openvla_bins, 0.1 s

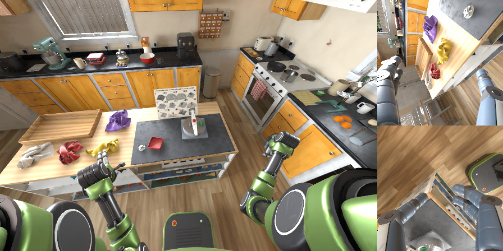R 509 165 826, 0 63 77, -44 70 -57, 44, tips 0 -31 145, 12 30 147, -12 30 147. L -431 207 686, -46 -17 87, 31 89 34, 126, tips 0 75 145, 12 -74 147, -12 -74 147. Base. Head -4 51. Camera 989, 0 -63 -78

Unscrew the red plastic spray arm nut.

128 128 128 128 128 128 88 128 128 128 128 128 128 128 128 128 128 128 128 128 128 128 255 128 128 128 128 128 128 128 128 128 128 127 129 128 128
